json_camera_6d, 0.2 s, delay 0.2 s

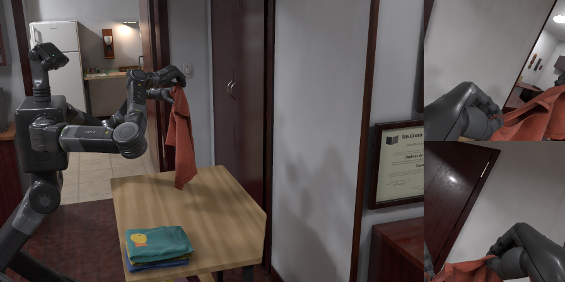R -135 -238 1829, 50 40 77, 56 -83 7, 0, tips 15 41 124, 21 52 126, 4 48 126, -12 46 122, -28 48 109. L -156 -172 1975, 43 61 -66, -90 37 -24, 0, tips 17 -39 124, 22 -52 126, 4 -47 123, -12 -47 122, -28 -49 110. Base. Camera 834, -3 -95 -30
{"right": {"position": [-0.135, -0.238, 1.829], "rotation": [-0.659, -0.395, 0.640, 0.560, -0.825, 0.068], "gripper": 0.000, "thumb": [0.015, 0.041, 0.124], "index": [0.021, 0.052, 0.126], "middle": [0.004, 0.048, 0.126], "ring": [-0.012, 0.046, 0.122], "little": [-0.028, 0.048, 0.109]}, "left": {"position": [-0.156, -0.172, 1.975], "rotation": [-0.100, -0.701, -0.706, -0.896, 0.372, -0.243], "gripper": 0.000, "thumb": [0.017, -0.039, 0.124], "index": [0.022, -0.052, 0.126], "middle": [0.004, -0.047, 0.123], "ring": [-0.012, -0.047, 0.122], "little": [-0.028, -0.049, 0.110]}, "base": [0.000, 0.000, 0.000]}

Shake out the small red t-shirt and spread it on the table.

{"right": {"position": [-0.138, -0.231, 1.839], "rotation": [-0.657, -0.292, 0.695, 0.488, -0.867, 0.098], "gripper": 0.000, "thumb": [0.020, 0.080, 0.101], "index": [0.019, 0.028, 0.114], "middle": [0.005, 0.035, 0.119], "ring": [-0.012, 0.046, 0.122], "little": [-0.028, 0.048, 0.109]}, "left": {"position": [-0.147, -0.123, 1.960], "rotation": [-0.029, -0.819, -0.573, -0.927, 0.236, -0.290], "gripper": 0.000, "thumb": [0.021, -0.077, 0.102], "index": [0.018, -0.026, 0.113], "middle": [0.005, -0.040, 0.119], "ring": [-0.012, -0.047, 0.122], "little": [-0.028, -0.049, 0.110]}, "base": [0.000, 0.000, 0.000]}
